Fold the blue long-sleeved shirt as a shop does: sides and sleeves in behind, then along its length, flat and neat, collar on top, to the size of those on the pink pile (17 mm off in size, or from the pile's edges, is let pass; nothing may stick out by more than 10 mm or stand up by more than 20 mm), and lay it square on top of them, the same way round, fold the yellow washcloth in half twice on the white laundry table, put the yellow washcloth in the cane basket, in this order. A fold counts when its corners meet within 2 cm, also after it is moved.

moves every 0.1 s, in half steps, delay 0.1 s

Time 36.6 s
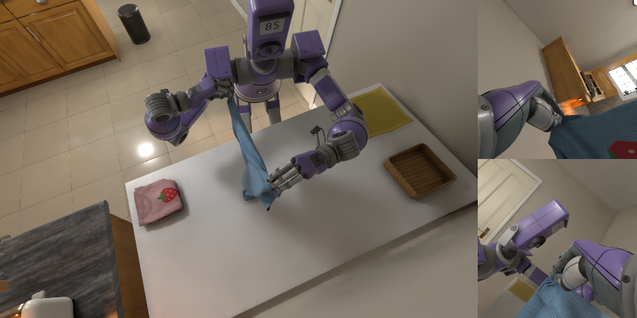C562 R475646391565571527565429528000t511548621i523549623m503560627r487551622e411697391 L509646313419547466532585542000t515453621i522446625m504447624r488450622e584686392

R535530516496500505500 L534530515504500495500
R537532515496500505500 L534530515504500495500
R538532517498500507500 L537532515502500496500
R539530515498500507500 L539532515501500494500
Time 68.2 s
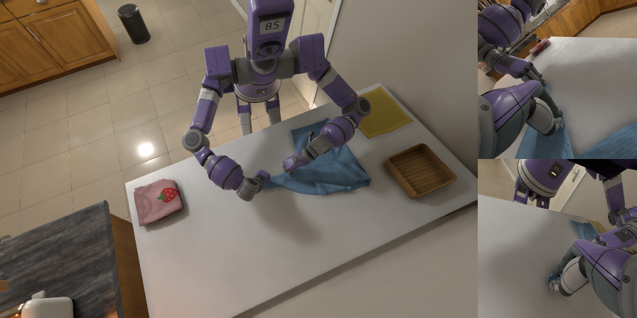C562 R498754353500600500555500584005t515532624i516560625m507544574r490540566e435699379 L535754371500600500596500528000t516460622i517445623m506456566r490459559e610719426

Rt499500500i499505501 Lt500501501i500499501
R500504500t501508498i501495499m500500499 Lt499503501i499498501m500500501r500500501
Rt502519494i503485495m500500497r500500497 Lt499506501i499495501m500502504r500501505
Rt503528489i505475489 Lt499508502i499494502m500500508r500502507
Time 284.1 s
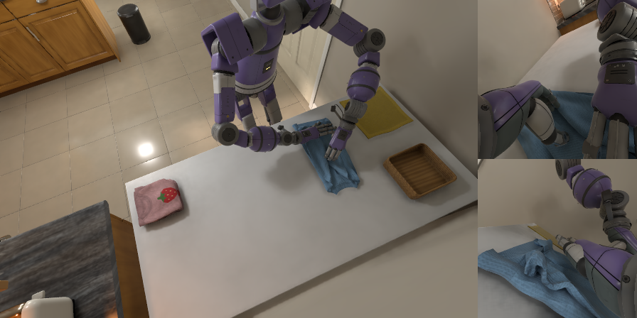C562 R571763417547587514583450524029t555604574i527643597m504653602r482645598e465697389 L580748390490600499542505591053t515487625i521419625m504419625r487419622e619675477

R504528505t501500500 L497514500
R501524504 L499516498
R501520504t499500500 L497516500
R501514502t501500500 L497514500
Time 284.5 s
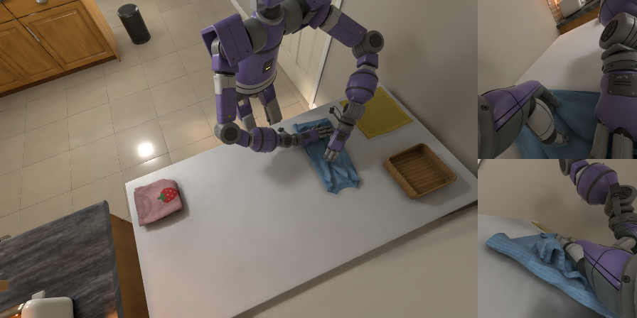C562 R572768417547587514583450524030t557603574i527643597m504653602r482645598e466701392 L580751390490600499542505591053t515487625i521419625m504419625r487419622e618676476

Rt499501500 L500508500
Rt499500500
R500500500 Lt501501500
hold
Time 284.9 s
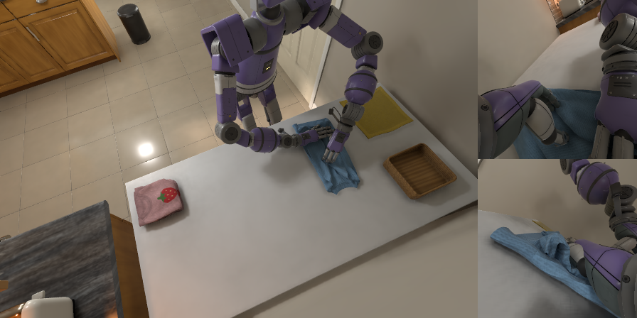C562 R572768418547587514583451524030t556604574i527643597m504653602r482645598e467701393 L580752390490600499542505591053t515487625i521419625m504419625r487419622e618677476

hold
Rt500501500
hold
L500502500i501500500
L500504500
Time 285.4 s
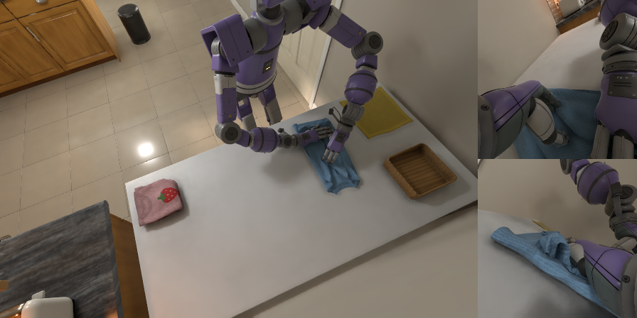C562 R572768418547587514583451524029t556604574i527643597m504653602r482645598e467701393 L580752390490600499542505591053t515487625i521419625m504419625r487419622e618677476

L500506500
L498506501t500501500i500499500
L498506501
hold
hold
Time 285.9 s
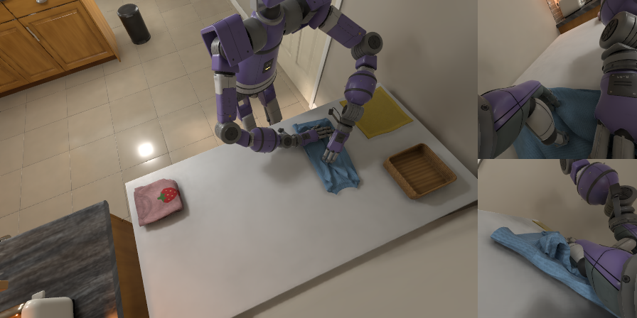C562 R572768418547587514583451524029t556604574i527643597m504653602r482645598e467701393 L580752390490600499542505591054t515488624i521419625m504419625r487419622e617677476

hold
Li499500500
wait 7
R499502506
R497504510 Li501500500
R497504512499500498500
R497504512
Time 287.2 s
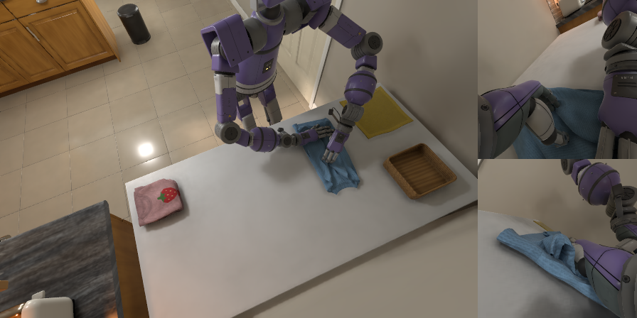C562 R571769419548587514583450524029t556604574i527643597m504653602r482645598e466702394 L580752390490600499542505591054t515488624i521419625m504419625r487419622e617677476

R497504515
R497502515
R495502516
R495502516
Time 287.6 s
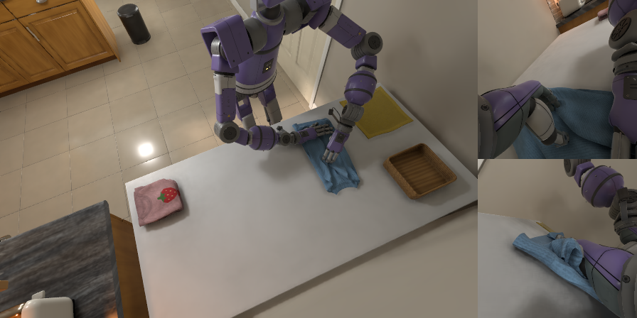C562 R570769423548587514583450524029t556604574i527643597m504653602r482645598e465704396 L580752390490600499542505591054t515488624i521419625m504419625r487419622e617677476

R495502516 Li499500500
R495500516t500500501
R493500518
R495502519
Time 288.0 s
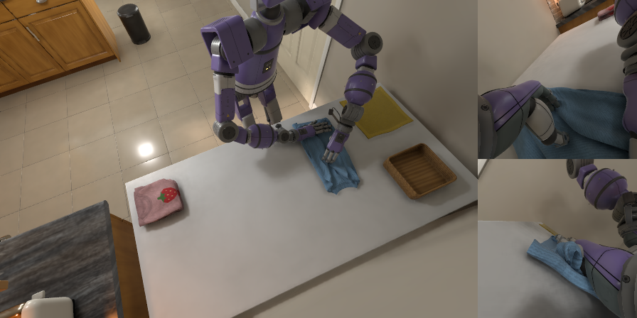C562 R569769426548587514583450524030t556604575i526643597m504653602r482645598e463705398 L580752390490600499542505591054t515488624i521419625m504419625r487419622e617677476

R496502518t497501500 L501506502
R496500518t496501500
R495500519t497501500i501500501 Li500499500
R493502518t503499500
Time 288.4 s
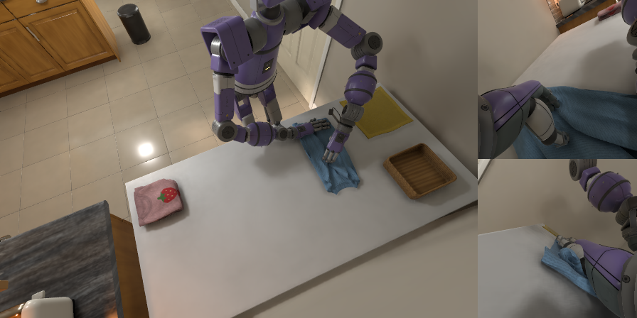C562 R568769431548587514583450524029t552605575i527644596m504653602r482645598e462706400 L580753390490600499542505591054t515488624i521419625m504419625r487419622e617677476

R493502518
R495502519 Lt501501500
R496502518t503499499
R495502516
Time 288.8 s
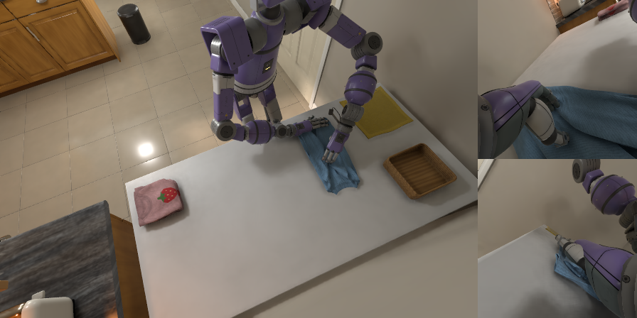C562 R567769435548587514583450524030t557604574i527644597m504653602r482645598e461707402 L580753390490600499542505591054t515488624i521419625m504419625r487419622e617677476

R495502516t501499499 Li500500501
R495500516
R497500515t499500500
R495502514t499501500
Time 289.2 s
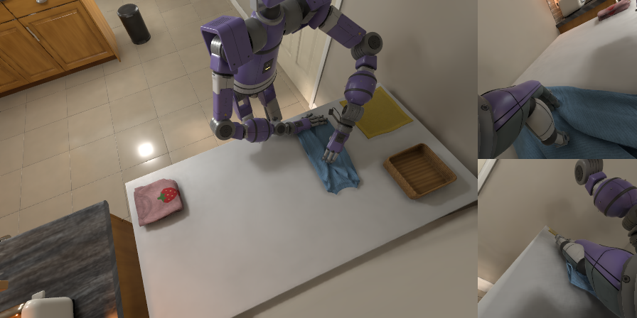C562 R566770438548587514583450524031t557603574i527644597m504653602r482645597e459708404 L580753390490600499542505591054t515488624i521419626m504419625r487419622e617677476

R497500512
R497500510t498501501r501500500
R499500506t499500500 Li501499499
R500500503
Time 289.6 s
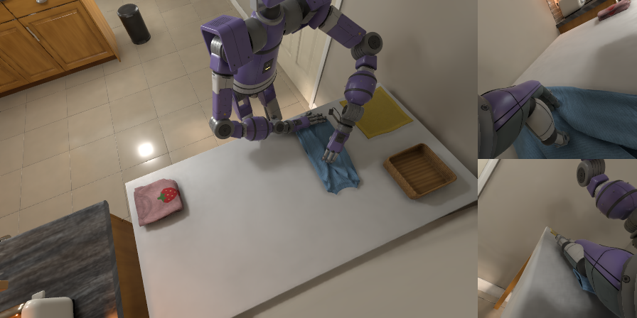C562 R565770440548587514583450524030t555604574i527644597m504653602r482645597e458709406 L580753390490600499542505591054t515488624i521419626m504419625r487419622e617677476

hold
L498506501
Lt500501500
R502506499t500501500 Li499500500
R502510499
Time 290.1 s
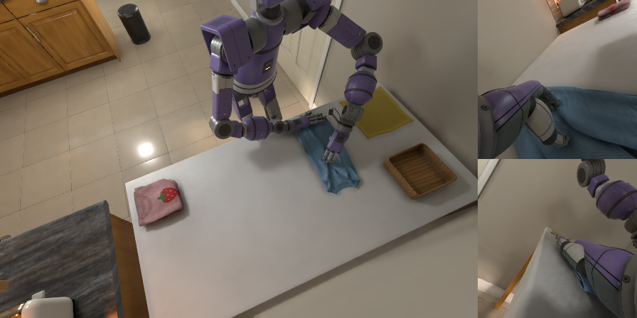C562 R565770440548587514583450524030t556604574i527644597m504653602r483645597e458709406 L580753390490600499542505591054t515488624i521418625m504419625r487419622e617677476

R500512500 Lt499500500
R500514500r500499501 Lt500500501
R500514500t501499501
Li500501500
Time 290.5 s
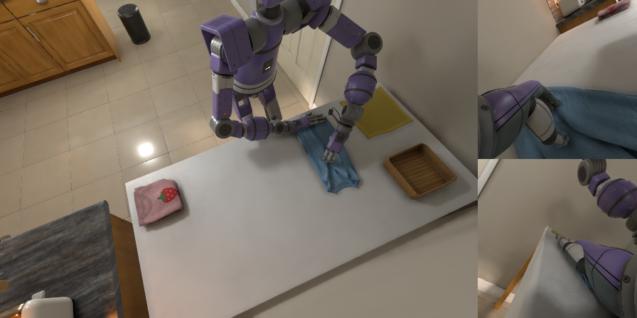C562 R565771440548587514583450524030t556604574i527644597m504653602r482646596e459709406 L580752390490600499542505591054t515488625i521419625m504419625r487419622e617677476

hold
Rt499500500r500498502 Lt501500499
Rr500498503
R500510500500502497500
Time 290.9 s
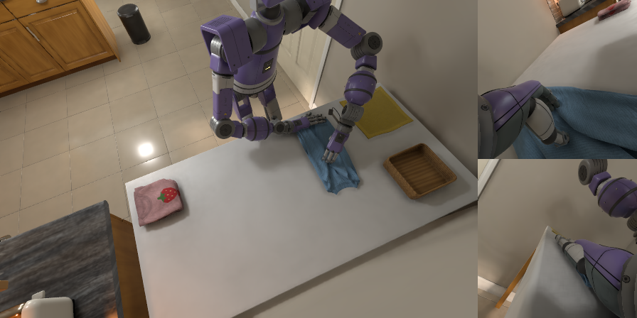C562 R565771440547587514584451525030t555604575i527644597m504653602r482646596e459709406 L580753390490600499542505591054t515488624i521419625m504419625r487419622e617677476

Li500500501
Rr500497503
Rr500497503
Rr500497503
Lt501499501
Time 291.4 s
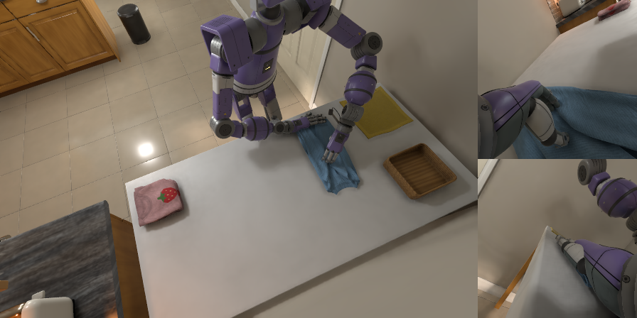C562 R565771440548587514583450524030t555604575i527644597m504653602r482645597e459710407 L580753390490600499542505591054t515488624i521419626m504419625r487419622e617677476

Rt501501499
Rr500497503 Li501500500
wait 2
Li500499499
R499506498r500497504 L500500503
R499500498t499500501 L500496503
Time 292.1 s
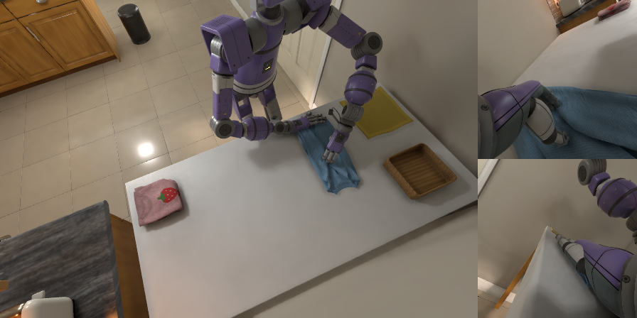C562 R565771440548587514583450524029t556604574i527644597m504653602r482645597e459709406 L580752390490600499542505591054t515487625i521418625m504419625r487419622e617677476

R500496500 L500490500
R500492500 L502486499
R499488498t501499500 L500484500i500501500
R500484500r500499501 L499482498t500501500
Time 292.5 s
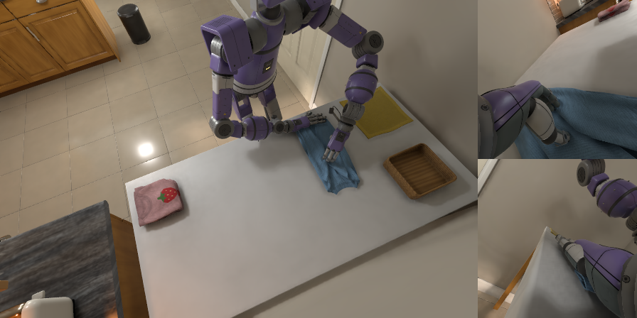C562 R565769440548587513583450524029t555604574i527644597m504653602r482643600e458709406 L580750390490600499542505591054t516487625i521418625m504419625r487419622e618676477

R500484500t500499500r500501499 L499480498
R500484500t499500500r500502497 L500480500
R500484500t499501500 L501480502498498501500
R499486498500498500500 L502480503497496502500
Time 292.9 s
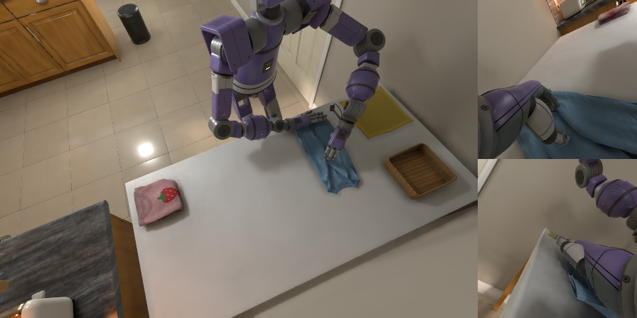C562 R565765440548586513583450524030t556604574i527644597m504653602r482644598e457708404 L580744390490599498541506591054t516488625i521419625m504419625r487419622e619674478

R500484493r500501499 L508478511495492504500
R501484484 L516476518494488502500
R501484479t501500500 L525476526492488503500
R499484473 L530476533492488503500
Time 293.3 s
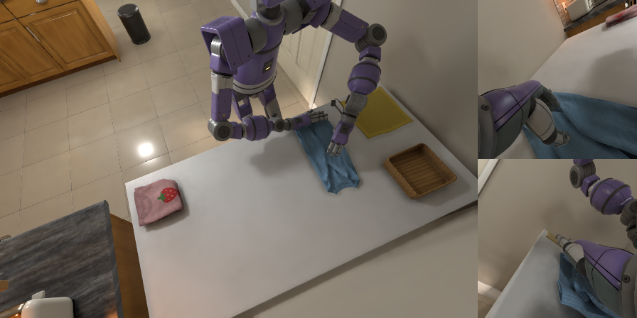C562 R565762437548586514583450524029t556604574i527644597m504653602r482645597e458705399 L583740394488599493534511593054t516488625i521419625m504419625r487419622e622672485

R499488468 L532478539492488503500
R499492468t497501500 L532480539491488504500
R501496469t496501500 L529484538491488504500
R501498472t497501500 L525488536491490504500
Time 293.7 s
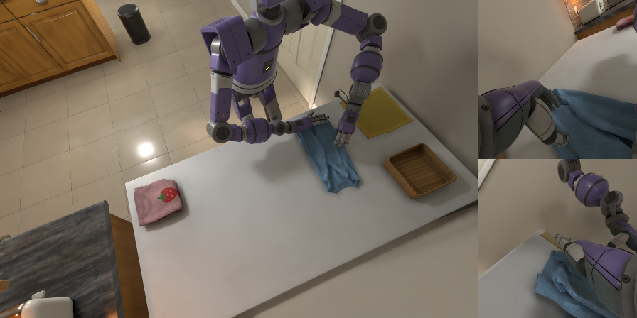C562 R565760430548586514583450524029t554604574i527644597m504653602r482645597e458701395 L590735402487598485525518595054t516488625i521419625m504419625r487419622e624670499

R501500469t502499500 L523490537490490503500
R501500469t502499500 L522492539490492503500
R500500470 L519492538490492503500
R501502469 L518492537491492502500
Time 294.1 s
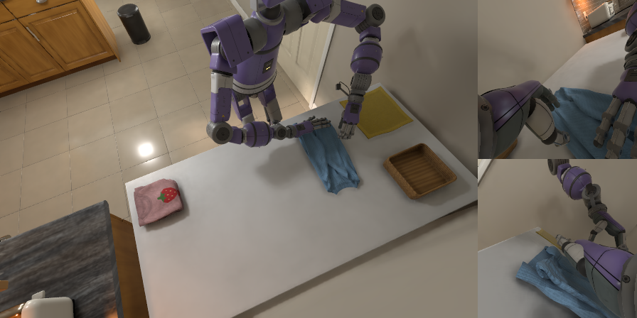C562 R565760423548586514583450524030t555604574i527644597m504653602r482645597e458699391 L595733410486596476518526595054t516488625i521419625m504419625r487419622e624667511

R503500470 L515494536491492502500
R502500473 L514498535491492502500
R502500473 L513498533491494502500
R501500479 L512498529494496502500
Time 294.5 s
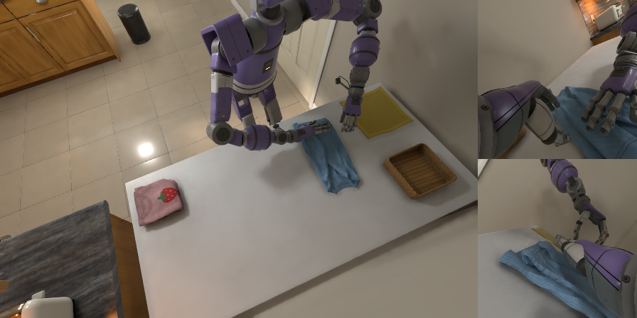C562 R566760417548586514583450524030t555604574i527644597m504653602r482645597e459696389 L598731417487594469513533594054t516488625i521419625m504419625r487419622e623665521

R502500486 L508500517496496501500
hold
hold
L500500500
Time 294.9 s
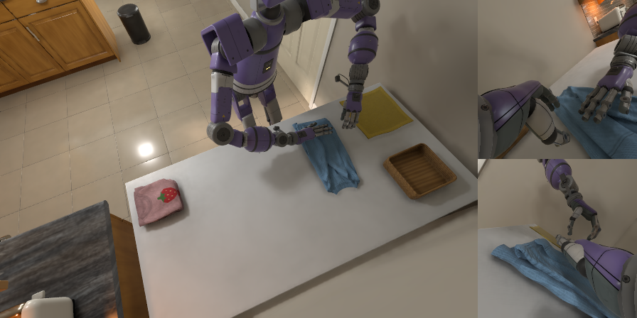C562 R566760415548586514583450524030t555604574i527644597m504653602r482645597e459696388 L599731419487593467511534593054t516488625i521419625m504419625r487419622e622664523

hold
hold
hold
R498500501
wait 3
R502510503
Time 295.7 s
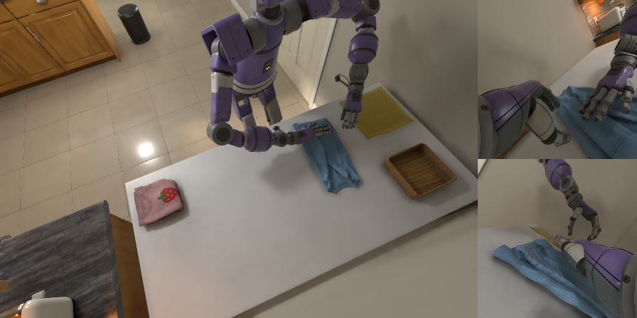C562 R566760416548586514583450524030t555604574i527644597m504653602r482645597e459696388 L599731419487593467511534593054t516488625i521419625m504419625r487419622e622664523

R505518506
R504522509
R504526509
R504528509
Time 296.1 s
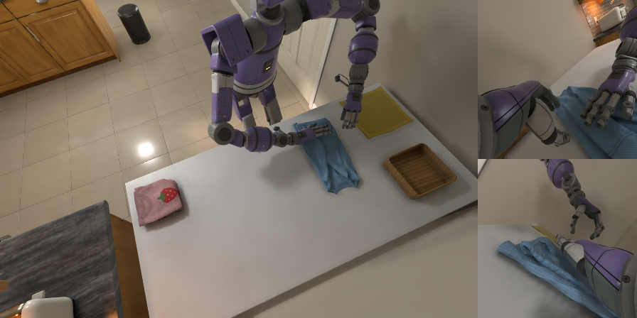C562 R567764417548586514583450524030t555604574i527644597m504653602r482645597e461699391 L599731419487593467511534593054t516488625i521419625m504419625r487419622e622664523

R507528510500502500500
R506524508
R503518508
R501510504
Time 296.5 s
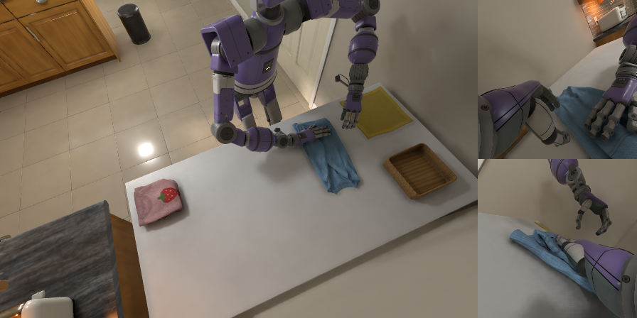C562 R568769419549586514583450524030t555604574i527644597m504653602r482645597e462703395 L599731419487593467511534593054t516488625i521419625m504419625r487419622e622664523

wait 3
Rt501500500
hold
R500502500
R500504500
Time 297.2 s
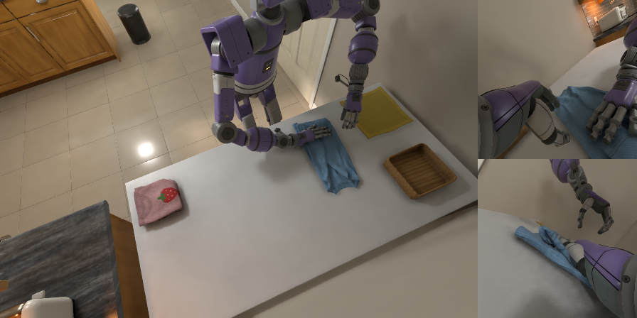C562 R568770419548586514583450524030t556604574i527644597m504653602r482645597e463703395 L599731419487593467511534593054t516488625i521419625m504419625r487419622e622664523

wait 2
Rt499500500
R502504499
R500504500
R496504505500498500500t500500501
R494504509500496500500
R494504512
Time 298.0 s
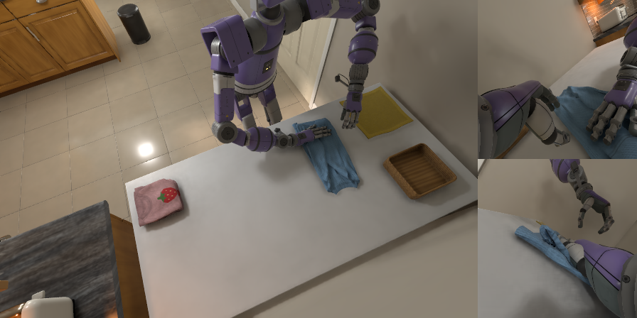C562 R567770420548587515583450525029t555604575i527644597m504653602r482645597e463702395 L599731419487593467511534593054t516488625i521419625m504419625r487419622e622664523

R494504515t501500500
R492504516500498500500t502499500
R492504516499496498500
R492504516t499501500
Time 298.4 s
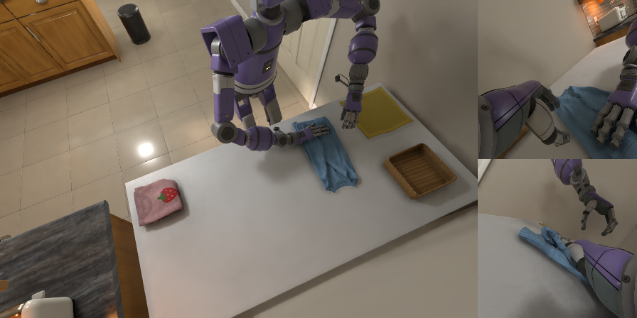C562 R566770423547587516583450526030t556603575i527644597m504653602r482645597e462703395 L599731419487593467511534593054t516488625i521419625m504419625r487419622e622664523

R492504519499498498500t501500499
R490504520500496500500t501500499
R490504523500496500500t500500499
R490504523499496498500t499500500
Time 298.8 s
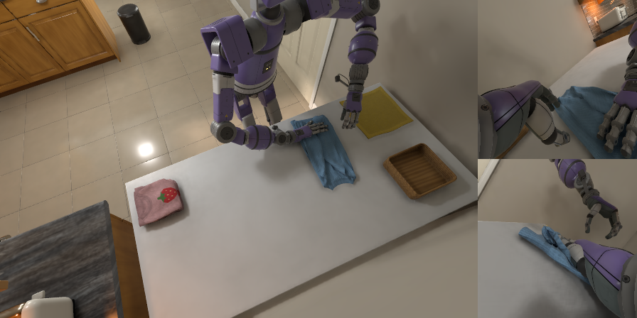C562 R564770427547587517582451528029t556604574i527644597m504653602r482645597e461703396 L599731419487593467511534593054t516488625i521419625m504419625r487419622e622664523

R487504522499496498500
R487506522
R487506522502496499500t501500501
R489504521
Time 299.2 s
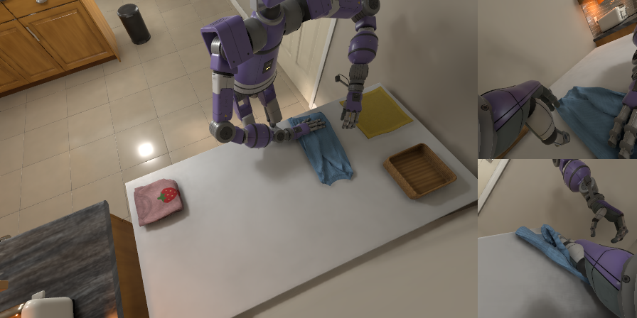C562 R562770432546587518581450530029t555604574i527644597m504653602r482645597e460703396 L599731419487593467511534593054t516488625i521419625m504419625r487419622e622664523

R490504523499496498500
R490504523t501500500
R490504523499496498500
R489504521
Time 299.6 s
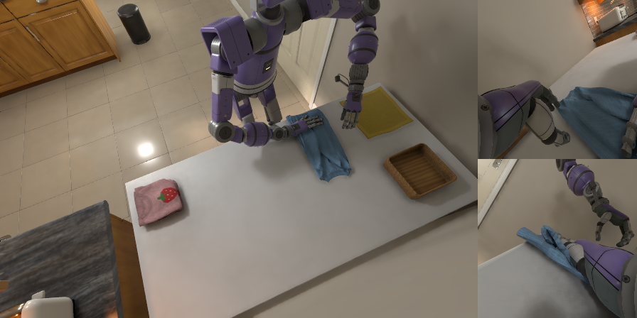C562 R560770437546587519580450533030t556604574i527644597m504653602r482645597e459704397 L599731419487593467511534593054t516488625i521419625m504419625r487419622e622664523

R489504521499496498500t502499500i500500499
R490504520499496498500
R492504519
R492504519500498500500t501500500i500500499
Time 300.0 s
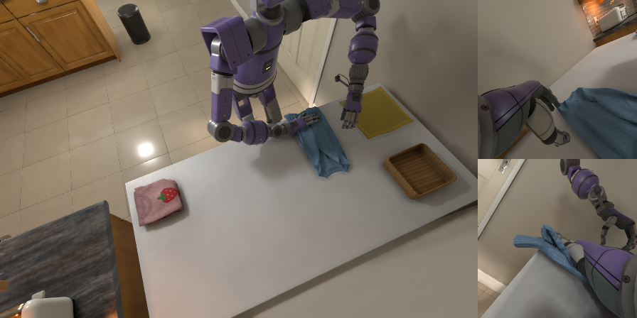C562 R558770440545587520579450535029t557604574i527642599m504653602r482645597e458704398 L599731419487593467511534593054t516488625i521419625m504419625r487419622e622664523

R491504517500496500500i500500498
R491506514t499500500i500500498
R492504513499498498500t501500500i501500497
R494504512t499500500i501501496
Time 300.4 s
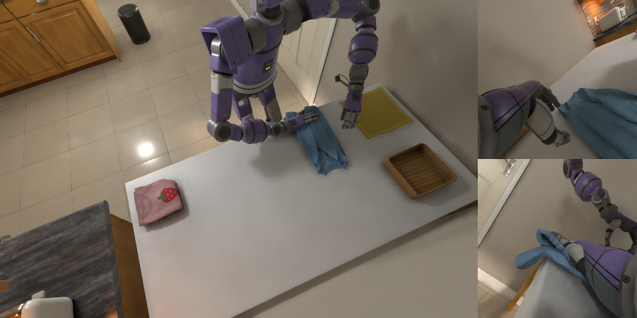C562 R557770444545587521579450536029t556604574i526642599m504653602r482645597e457704399 L599731419487593467511534593054t516488625i521419625m504419625r487419622e622664523

R496506508i502503492
Ri501504493
Ri501503498
Ri500500503
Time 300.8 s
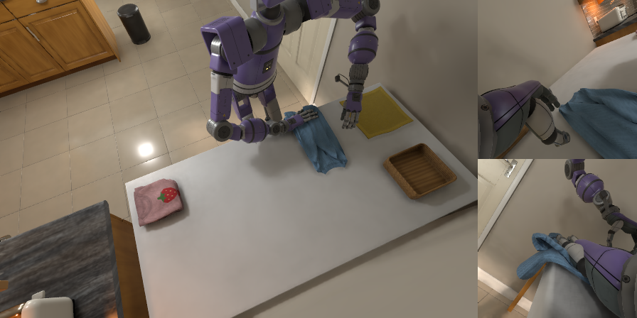C562 R556770445545587521579450537030t555604574i527645592m504653602r482645597e457705399 L599731419487593467511534593054t516488625i521419625m504419625r487419622e622664523

Ri499498505
hold
hold
Ri500499501
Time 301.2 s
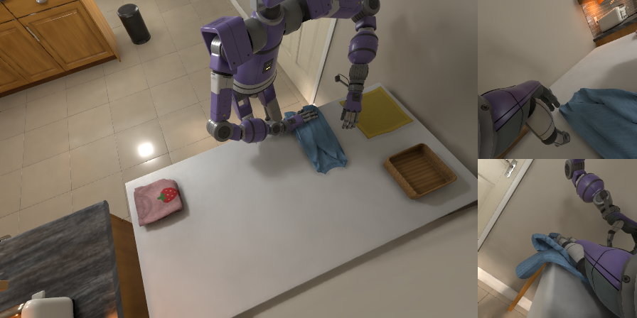C562 R556770445545587521579451537030t555604574i527644597m504653602r482645597e457705399 L599731419487593467511534593054t516488625i521419625m504419625r487419622e622664523

hold
Rt501499500
hold
R498502501
R497488502t499501500
R498472501t497502500
